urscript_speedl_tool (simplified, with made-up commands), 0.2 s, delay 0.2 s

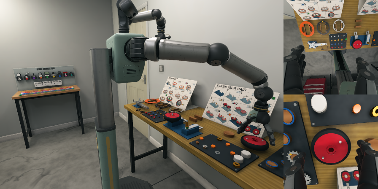R 595 430 737, -1 100 1, -50 -2 87, 126, tips 0 -75 145, 23 74 146, 0 74 147, -23 74 147. L 166 -34 1352, 0 100 0, 36 0 -93, 126, tips 0 76 145, 23 -74 147, 0 -74 147, -23 -74 147. Base. Camera 495, -1 24 97, 100 3 0

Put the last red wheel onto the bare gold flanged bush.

right: speedl(in_tool([-0.004, -0.002, 0.048, 0.00, 0.00, 0.00]), a=5)
right: rq_move(13)
right: set_thumb([0.000, 0.034, 0.001])
right: set_index([0.000, -0.034, 0.000])
right: set_middle([0.000, -0.034, 0.000])
right: set_ring([0.000, -0.029, 0.000])
left: speedl(in_tool([0.002, 0.000, 0.001, 0.00, 0.00, 0.00]), a=5)
left: rq_move(0)
left: set_thumb([0.000, 0.000, 0.000])
left: set_index([0.000, 0.000, 0.000])
left: set_middle([0.000, 0.000, 0.000])
left: set_ring([0.000, 0.000, 0.000])
set_base([0.000, 0.000, 0.00])
